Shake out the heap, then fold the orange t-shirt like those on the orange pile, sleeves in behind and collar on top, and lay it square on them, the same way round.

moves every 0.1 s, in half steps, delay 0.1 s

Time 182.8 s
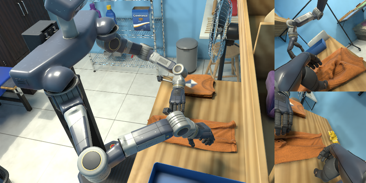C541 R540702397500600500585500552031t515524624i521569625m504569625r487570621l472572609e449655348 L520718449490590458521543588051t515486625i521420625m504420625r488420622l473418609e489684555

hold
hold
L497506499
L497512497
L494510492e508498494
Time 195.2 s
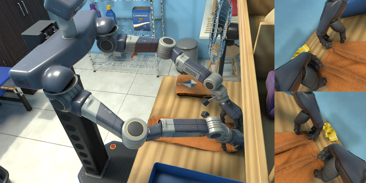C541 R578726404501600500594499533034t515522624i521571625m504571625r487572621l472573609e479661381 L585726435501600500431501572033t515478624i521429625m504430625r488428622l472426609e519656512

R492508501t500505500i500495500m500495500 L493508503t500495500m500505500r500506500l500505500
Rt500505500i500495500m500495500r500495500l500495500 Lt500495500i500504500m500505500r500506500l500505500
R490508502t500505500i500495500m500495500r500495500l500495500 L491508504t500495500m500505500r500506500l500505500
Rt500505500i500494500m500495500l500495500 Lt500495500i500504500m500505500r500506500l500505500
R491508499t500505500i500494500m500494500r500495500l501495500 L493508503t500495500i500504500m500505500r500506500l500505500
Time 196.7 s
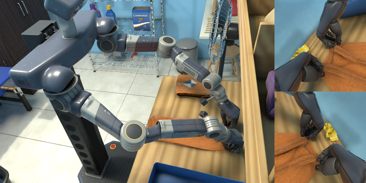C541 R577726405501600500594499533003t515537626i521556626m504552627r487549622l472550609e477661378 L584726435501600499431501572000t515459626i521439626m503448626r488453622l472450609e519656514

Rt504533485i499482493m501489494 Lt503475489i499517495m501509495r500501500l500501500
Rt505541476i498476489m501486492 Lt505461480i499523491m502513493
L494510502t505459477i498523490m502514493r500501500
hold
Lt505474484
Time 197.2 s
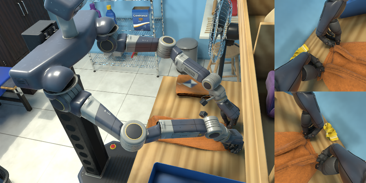C541 R576726405501600500594499533000t516539625i522555626m507552626r487547622l472548609e477661378 L583727435500600500431501572000t514438618i523450623m504457622r488454622l472452609e519656514

Rm498486493 Lt505487491i496512494
Rt504540477 Lt505490494i497510495m500501499
hold
hold
Lt508489493i500512495m501503499
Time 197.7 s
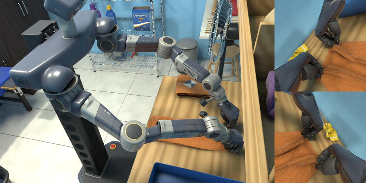C541 R576726405501600500594499533000t517539625i522555626m508552626r487547622l472548609e477661378 L583727435500600500431500572000t511430613i519453621m504459621r488453622l472452609e519656514

R494506500 L500500504
R494498500 L500492504
R494490500499500503500 L497484503501500502500
R492476501 L494474502
R490466502501500502500 L492466501i499514493
R488462503 L490464502
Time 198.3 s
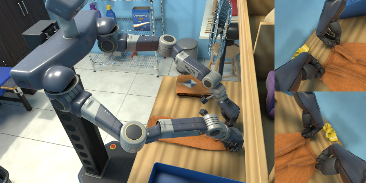C541 R576724405500600500594500533000t517540625i522555626m508552627r487547622l472548609e477660377 L583724435499600500431499572000t512430613i520452623m504460621r488453622l472452609e520654515

R490464502 L490466502
R490470502 L490470502i498513494
R490474502 L492474501i498512494
R492480501 L494480500t502527511i499493503m500490504r500496500l500496500
R494486502 L494486500
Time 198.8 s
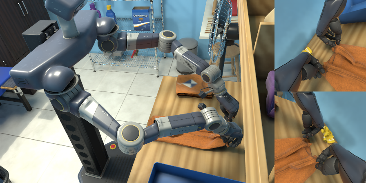C541 R574715406499600500594501533000t517540625i522555626m508552627r487547622l472548609e475657373 L581716436499600500431499572000t512430614i521453623m504460621r488453622l472452609e520650519

Lr500496500
Lt504507503i499507497m500496502l500498500
Lt504503501i499509496m500497501
Lt504502501i499509496
Lt504498499i498509495m500498500
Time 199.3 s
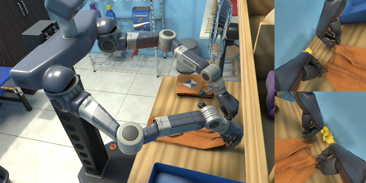C541 R573714406499600500594501533000t517540625i522555626m508552627r487547622l472548609e475656372 L581714436499600500431499572000t514431613i521453623m505459621r488449622l472447609e520649519

Lt504496498i498510495m500498501
Lt504495497i498510495m500499501
Lt506494496i500512494m500499501
R500506500 L500500500t505504501i500504497m499493502r500495501l499495501
R504516498 L503502501t501527510i501488502m499482505r499485501l499486501
R507526497 L504504500t501541512i501474504m499468506r500482500l500482500
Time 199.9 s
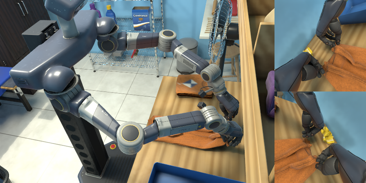C541 R574714406499600500594501533000t517540625i522555626m508552627r487547622l472548609e475657373 L581714436499600500431499572000t513431612i520455622m505459620r488448622l472446610e520649519

R512532497499500498500 L506506500t498547513i501476504m499467507r500486500l501485499
R512532497 L506506500m499472508r501491499
R508528499 L506504500501502497500t498546515r500493499l501493499
R506520498499500498500 L504502498t499544516m498473511
R504514498 L502502499t497545516m498472511r500497500
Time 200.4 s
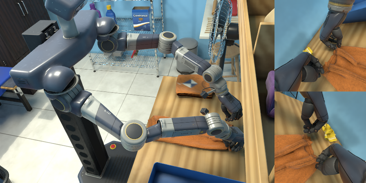C541 R577723405499600500594501533000t517540625i522555626m508552627r487547622l472548609e478660378 L583716435500600501431499573000t515432608i521455618m505460613r488428622l472427609e520651517

Lt499545516m498473511
R498502501 Lt497545516m498472512
Lt499545516m498473512
R496498500 Lt497545516m498472512
Lt499545516m498473512
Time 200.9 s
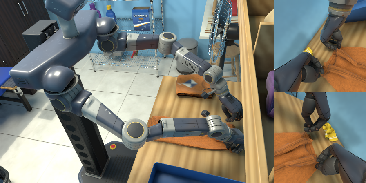C541 R578725404500600500594500533000t517540625i522555626m508552627r487547622l472548609e478661380 L584716435500600501432499573000t515433608i521455618m505460612r488425622l473423609e520651516

Lt497545516m498472512
Lt499545516m498473512
Lt497545516m498472512
Lt499545516m498473512
Lt497545516m498472512
Lt499545516m498473512
Lt497545516m498472512
Lt499545516m498473512
Lt497545516m498472512
Lt499545516m498473512
Lt497545516m498472512
Lt499545516m498473512
Lt497545516m498472512
Lt499545516m498473512
Lt497545516m498472512
Lt499545516m498473512
Lt497545516m498472512
Lt499545516m498473512
Lt497545516m498472512
Lt499545516m498473512
Lt497545516m498472512
Lt499545516m498473512
Lt497545516m498472512
Lt499545516m498473512
Lt497545516m498472512
Lt499545516m498473512
Lt497545516m498472512
Lt499545516m498473512
Lt497545516m498472512
Lt499545516m498473512
Lt497545516m498472512
Lt499534515i501483507m499477513r500511500l500510500
Lt498538515i502474507m499475511r500502500l500502500
Lt499554516i501471507m498463513r500492500l500492500
Lt497554516i501464506m499453511r500482500l500483500
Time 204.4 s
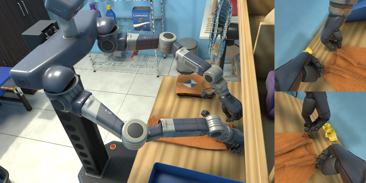C541 R578725404500600500594500533000t517540625i522555626m508552627r487547622l472548609e478661380 L584716435500600501432499573000t515433608i521454619m505460612r488430622l473428609e520651516

Lt497562517i501456507m497448512r500476500l500477497
Lt498571517i502456508m498448514l500482496
Lt498569517i500453506m497447514r500486500
Lt495570515i499457503m499448513
Lt498557507i498468499m499464504
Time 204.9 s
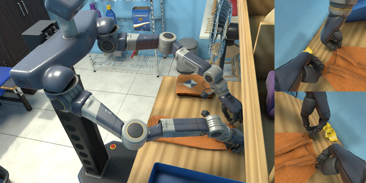C541 R578725404500600500594500533000t517540625i522555626m508552627r487547622l472548609e478661380 L584716435500600501432499573037t513473626i523418628m502422626r488402622l473402606e520651516

Lt502518498i499490498m501487499
hold
hold
Lm501499500
hold
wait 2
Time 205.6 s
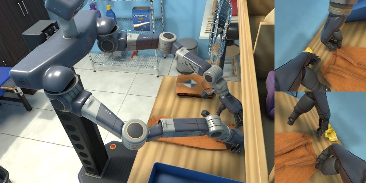C541 R578725404500600500594500533000t517540625i522555626m508552627r487547622l472548609e478661380 L584716435500600501432499573089t515505625i521401625m504401625r488400622l473402606e520651516

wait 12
L496500502500498500500t500493500i500509500m500508500r500507499l500507503
L496502502t500489500i500512500m500512500r500511499l500511504
L496506502500498500500t500489500i500512500m500512500r500511500l500511503e500498496
Re503494503 L496508500t500490500i500512500m500512500r500513500l500511501
L496506500498498501500t500490500i500512500m500512500r500513500l500511500
L496508502500496500500t500490500i500512500m500512500r500512500l500505500
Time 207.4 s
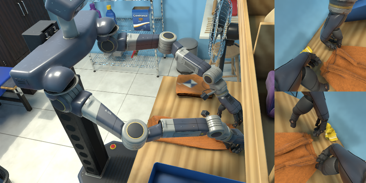C541 R578725404500600500594500533000t517540625i522555626m508552627r487547622l472548609e478661380 L583718435500600501431499572064t515493625i521415625m504414625r488413622l473415609e520650516

L496508502499496498500t500491500i500505500m500505500r500505500l500504500
L495506498t500501500r500504500l500502500
L494506502500498500500t500496499i500504499m500503499
L496508502500496500500i500502500m500502500
L496508502500496500500t500493499i500503500
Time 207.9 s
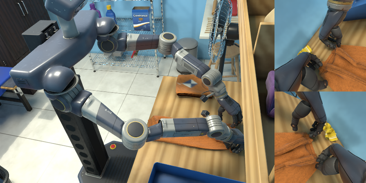C541 R578725404500600500594500533000t517540625i522555626m508552627r487547622l472548609e478660380 L583720435500600500429500570045t515485625i521424625m504424625r488424622l473423609e520651517

L496506500500496500500t501487498i500506499m500503499
L496506500t500498500i500501500m500501500
L496506500t500502501i500498500m499500500
L496504502500498500500m500498501
L496502502m500499500
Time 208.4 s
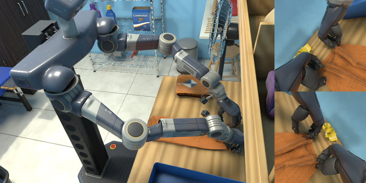C541 R578725404500600500594500533000t517540625i522555626m508552627r487547622l472548609e478660380 L583722435500600500427500568033t515477624i521429625m504427625r488426621l473423609e520652516

hold
Lt500501500
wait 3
L498502501
L498504501
L496506500
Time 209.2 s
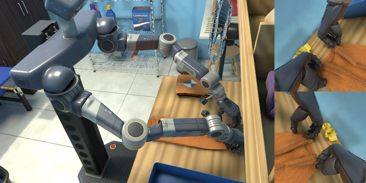C541 R578725404500600500594500533000t517540625i522555626m508552627r487547622l472548609e478660380 L583723435500600500426500567039t515480625i521427625m504426625r488426621l473423609e520653516

L496504500
L496504500
L498504501
L498504501
L498504501
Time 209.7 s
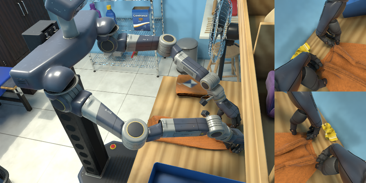C541 R578725404500600500594500533000t517540625i522555626m508552627r487547622l472548609e478660380 L582725435500600500426500567039t515480625i521427625m504426625r488426621l473423609e520654516

L497506499
L496506500
L496506502
hold
L496506502i500499501
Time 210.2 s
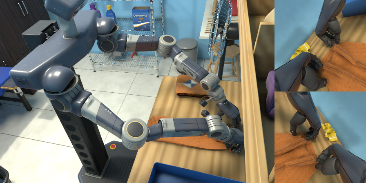C541 R578725404500600500594500533000t517540625i522555626m508552627r487547622l472548609e478660380 L583726435500600500426500567038t515480625i521427625m504427625r488426621l473423609e519655515

Lm500499501
L496506502
hold
Li500498500
hold
Lt500494500i500505500m500505500r500505500l500504500
L494506502
L493506503m500505500r500505500l500504500
L491508504t500495500i500506500m500505500r500505500l500505500
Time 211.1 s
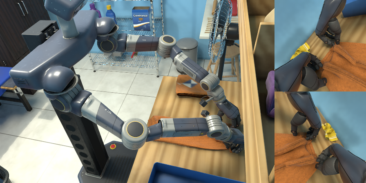C541 R578725404500600500594500533000t517540625i522555626m508552627r487547622l472548609e478660380 L583726435501600499426501567032t515477625i521429626m504430625r488429621l473426609e519655515

Lt500495500i500506500m500505500r500505500
L491508504t500495500i500506500m500505500r500505500l500505500
L491508504t500495500i500507500m500505500r500505500l500505500
L491508504t500495500i500507500m500505500r500505500l500505500
L492508506t500494500i500508500m500505500r500505500l500506500
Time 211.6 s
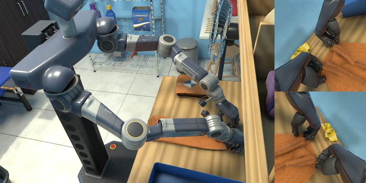C541 R578725404500600500594500533000t517540625i522555626m508552627r487547622l472548609e478660380 L582726435501600499426501567020t515471625i521435626m504436625r488436622l472433609e519655516

L492508506t500494500i500509499m500505500r500505500l500506500
L492510506t500494500i500503499m500505500r500505500l500506500
L492510506t500493500m500505500r500505500l500506500
L492508506t500493499m500506500r500505500l500506500
Lt500492499m500506499r500505500l500506500
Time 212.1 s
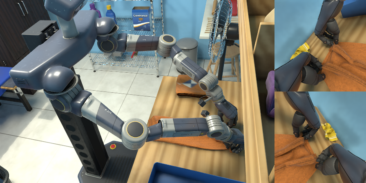C541 R578725404500600500594500533000t517540625i522555626m508552627r487547622l472548609e478660380 L581726435501600499426501567008t515464625i521440626m504442626r488444622l472442610e519655517

Lt500491499m500507499r500505500l500506500
Lt500493499i500502499m500502499r500502500
Lt500488496i500507498m500504498r500501500l501501500
Lt501480492i500511497m501507497r500501500
Lt502475489i499513496m501509496
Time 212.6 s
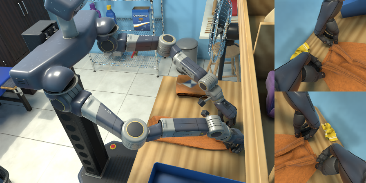C541 R578725404500600500594500533000t517540625i522555626m508552627r487547622l472548609e478660380 L581726435500600499426501567004t515461626i521440626m504445626r488449622l472449610e519654517

L494506502t502476490i499512496
hold
hold
R496490502 L495496504
R496480502 L495486504
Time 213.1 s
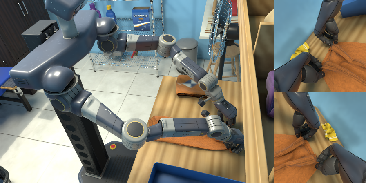C541 R578725404500600500594500533000t517540625i522555626m508552627r487547622l472548609e478660380 L581726435500600500426500567001t516459625i521442626m504445626r488450622l473448610e519654517

R494470500 L497472503
R490464502 L496462502
R488462503 L494458502
R486462504502500499500 L491460504500502500500
R486462502 L489462505
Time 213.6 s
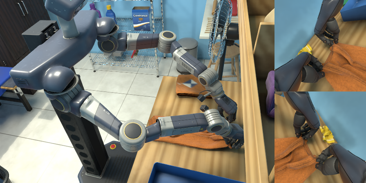C541 R577717405500600500594500533000t517540625i522555626m508552627r487547622l472548609e477658376 L580719436500600500426500567001t516459625i521442625m504445626r488450622l473448610e520651520

R483462505501500497500 L484464504e501480513
R481468506 L484466504499502498500e503476512
R482472503e494486485 L484470503
R486478502e496488491 L486478504
R490484502e496494495 L491486504
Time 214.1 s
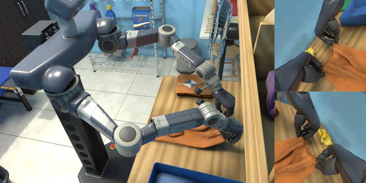C541 R572708406502600500594498533000t517540625i522555626m508552627r487547622l472548609e474654369 L576709437501600500427501569001t516459625i521442625m504445626r488450622l473448610e521645524

R493492503e500498500 L494494502
Re501498502
hold
hold
R490486502 L490484502497500499500
R480472504501500497500 L480470504
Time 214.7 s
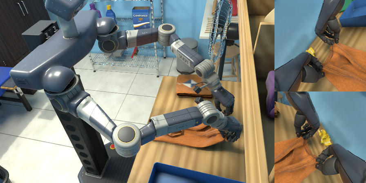C541 R572706406501600501594498533000t517540625i522555626m508552627r487547622l472548609e473653368 L576708437501600500427501569001t516459625i521442625m504445626r488450622l473448610e520644525

R468458507 L473460509499502498500
R460452508501500497500 L465454510499502498500
R456454510e479476472 L462452512497500499500
R456458510501500497500 L461456510497502497500
R455464511 L459464511
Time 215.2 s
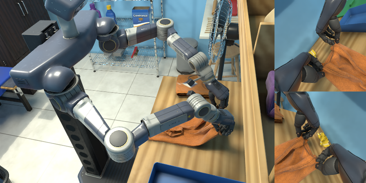C541 R565697408504600501594496533000t517540625i522555626m508552627r487547622l472548609e468648361 L570699439502600498428503569001t516459625i521442625m504445626r488450622l473448610e519638532

R453466511 L458470513499502498500e492478523
R451472512501500497500 L453474513497502499500e490482528
R449476513 L451476512497502499500e490486524
R443478513501500497500 L449480513497500497500e488488529
R441480514503500497500 L446484516497500497500e488490527
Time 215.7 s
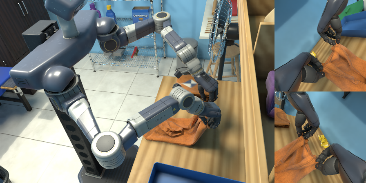C541 R551687411506600502594493533000t517540625i522555626m508552627r487547622l472548609e460645353 L557689443505600495429507570001t516459625i521442625m504445626r488450622l473448610e517633541

R441484514503500497500 L446484516497502499500e488492527
R441488514501500497500 L443488515499502498500e489496524
R441494514501500497500 L443492515498502496500e489496520
R441498514 L445498514e490500522
R440504517501500497500 L445504514497502499500e489502520
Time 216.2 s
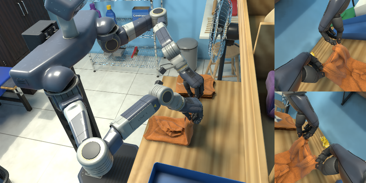C541 R535684415510599503594489533000t517540625i522555626m508552627r487547622l472548609e451644347 L542685447508599492430511571001t516459625i521442625m504445626r488450622l473448610e513630548

R440510517 L443510515
R442514516 L443514515497502499500
R443518513501498497500 L445516514
R443522515e471520493 L447520514499500498500
R447522514e476516495 L449522513
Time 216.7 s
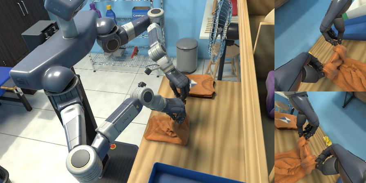C541 R519687419513599504593486533000t517540625i522555626m508552627r487547622l472548609e442649344 L527688451509599490431513572001t516459625i521442626m504445626r488450622l473448610e510634554

R451526512500500500500e477522497 L453524513499502498500
R453532511501500497500e471528497 L457528512497502499500
R455536512501500497500 L459534511497500499500
R459540511501500497500 L461538510e495536504
R463542509 L466538508499500498500e494538502
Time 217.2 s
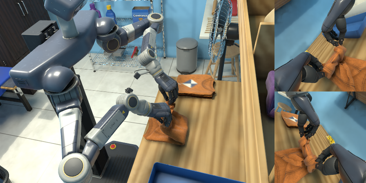C541 R506695423515599505593484533000t517540625i522555626m508552627r487547622l472548609e434656343 L515696454511599488432516572001t516459625i521442626m504445626r488450622l473448610e508642557

R468538507 L473534507e492540501
R478530505499500498500 L480528504499500498500e494530502
R484520504 L486520504e496518502
R492510501 Le497510503
R496502502 L496502502
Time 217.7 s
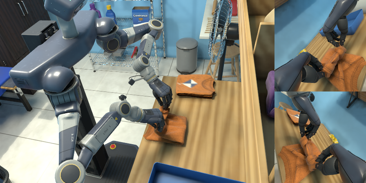C541 R499704424516598505593483533000t517540625i522555626m508552627r487547622l472548609e427664344 L509704456512598487432518571001t516459625i521442626m504445626r488450622l473448610e506651557

hold
R498498501502500499500
hold
hold
R498500501
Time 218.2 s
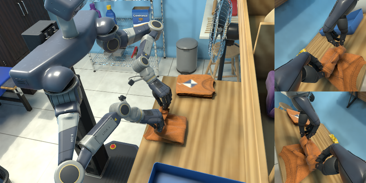C541 R498704425517598506593482533000t517540625i522555626m508552627r487547622l472548609e426664344 L508705456512598487432517571001t516459625i521442626m504445626r488450622l473448610e506652557

hold
R496502502 L496502502
R492508501 L493508503
R486514504498500501500 L486514504
R483522505 L483520505
R481528506499500503500 L481526506501500502500e496516500
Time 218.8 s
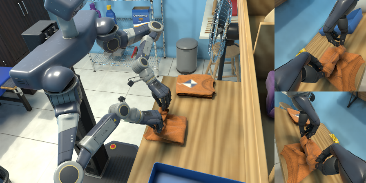C541 R497706425517598506593482533000t517540625i522555626m508552627r487547622l472548609e425666345 L507706456512598487432517571001t516459625i521442626m504445626r488450622l473448610e505654558

R480530504 L480528504e497516497
R480530504499500503500 L482528503503500501500
R483530505498500505500 L483528505503500503500
R484530504498500505500 L484528504503500503500
R486526504498500505500 L486526504503500503500
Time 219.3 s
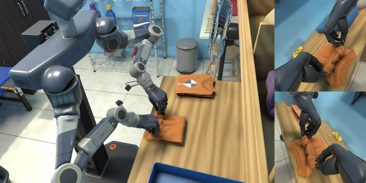C541 R492714426514599505593485533000t517540625i522555626m508552627r487547622l472548609e421670346 L503714457511599489432515572001t516459625i521442626m504445626r488450622l473448610e504659557

R488522503 L488522503503500503500
R490516502499500503500 L492516501503500503500
R494510500499500503500 L494510500
hold
hold
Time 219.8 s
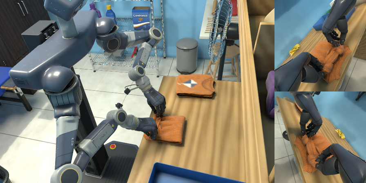C541 R489720427510599503594489533000t517540625i522555626m508552627r487547622l472548609e420673347 L500720458508599492432511572001t516459625i521442626m504445626r488450622l473448610e503662556

R498500501
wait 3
R500500500
hold
hold
R498500501
hold
Rt504539478 Lt502478491
Rt502530485i498485493m497491495r500505501l499505501 L498500501t501485494i500506498m500503498r499495501l499496500
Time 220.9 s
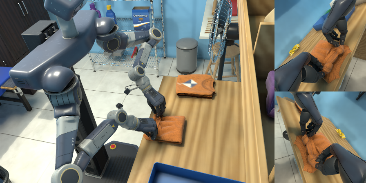C541 R490721427510599503594489533000t517540625i522555626m508552627r487547622l472548609e420673347 L500720458508599492432511572001t516459625i521442626m504445626r488450622l473448610e503662556

Rt499504497i499503499m496507499r499518502l498515502 Lt500504499i500494500m500490500r499485501l498489501
Rt499482499i500515500m498521500r498529502l500527501 Lt499521500i500484500m500481500r499473501l499480501
Rt499476500i500520500m498525500r500521499l501522500 Lt499525500i500482500m500484499r500480500l500478500
Rt499473501i500521500m499519499r501510498 Lt499522500i500486500m500486499r501490499
Rt500487500i500511499r502506498l501508498 Lt500510499r501495499l502492499
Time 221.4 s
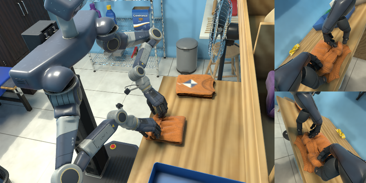C541 R490721427510599503594490533033t515524624i521571626m504573627r486573623l471574610e420673347 L500721458508599492432511572036t515478625i521426626m504428626r487426623l471427610e503662556

Rt500497500i500503500m500501499l501505499 Lt500503500i500499500m500496500l501496499
Rr500504500
hold
Lt500499500
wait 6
R500494500499500503500 L501494502503500501500
R502486499498500505500 L503488501504500505500
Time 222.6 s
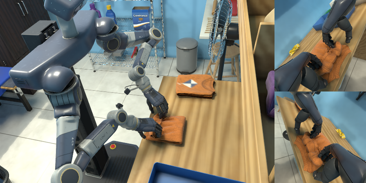C541 R490721427510599503594490533045t515517624i521577626m504577625r487578622l473580609e420673347 L500721458508599492432511572045t515483625i521423626m504423625r487423622l473421609e503662556

R504480498497500508500 L505482502508500508500
R507474495496500510500 L510476502510500509500e526458485
R510472493497500512500 L511474500510502509500e526452480
R513474495495500515500 L513474499511500511500
R513476495495500513500 L513476501511500511500
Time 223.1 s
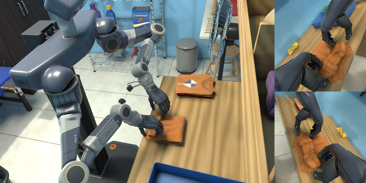C541 R491715425501600501594499533045t515517624i521577626m504577625r487578622l473580609e429668346 L502715459501600499431501573045t515483625i521423626m504423625r487423622l473421609e508654553

R511478495494500511500 L511478500510500509500
R509484496496500510500e533476501 L509482501508500508500
R508488499499500507500e524478501 L506488500504500505500
R504494498499500503500 L502494499
hold
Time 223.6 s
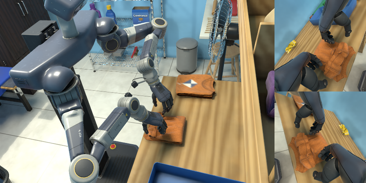C541 R494710424490599497594510533045t515517624i521577626m504577625r487578622l473580609e439661346 L505710459493599508432490572045t515483625i521423626m504423625r487423622l473421609e512645550

R498498501 L498498501500500500500
hold
hold
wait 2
R508498499503502501500 L506498498498498501500
R522494495504506500500 L517494493495496504500
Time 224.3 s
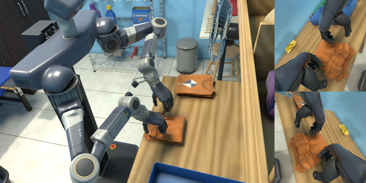C541 R494710424490599496594510533045t515517624i521577626m504577625r487578622l473580609e439660346 L505710459493599508432489572045t515483625i521423626m504423625r487423622l473421609e512645550

R532494493509508501500 L526494489493494505500
R538494493512508502500 L532494489492490506500
R543494493512510502500 L533496486490490507500e496504506
R541496494511510500500 L535496485491490504500e499504503
R539498494511510500500 L535496485491490504500e499508498
